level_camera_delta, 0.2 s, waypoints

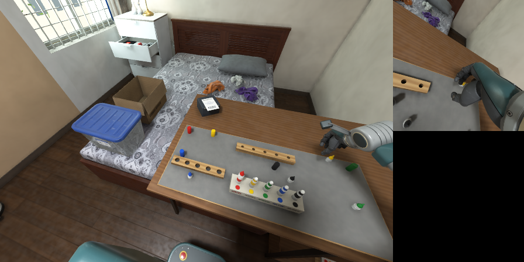R 520 504 346, 1 100 -1, 53 0 85, 28, tips 15 26 124, 24 68 125, 6 68 125, -10 40 66, -21 39 60. Base. Camera 1446, 0 75 66, 100 0 0

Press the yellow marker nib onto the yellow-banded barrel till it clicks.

R545523512501500500500t500499500i500501500m500500500r500500500l500500500 B500500500
